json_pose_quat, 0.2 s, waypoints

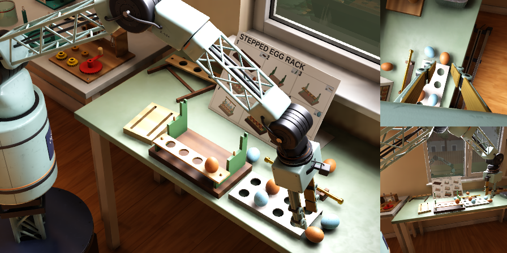R 855 -624 102, 24 -1 -97, -69 -71 -17, 53. Base. Camera 321 -1686 1390, 14 75 -65, 98 -18 1
{"arm": {"position": [0.855, -0.624, 0.102], "rotation": [0.043, -0.916, 0.382, -0.115], "gripper": 0.053}, "base": [0.000, 0.000, 0.000]}

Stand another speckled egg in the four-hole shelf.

{"arm": {"position": [0.869, -0.641, 0.097], "rotation": [0.037, -0.914, 0.381, -0.134]}}
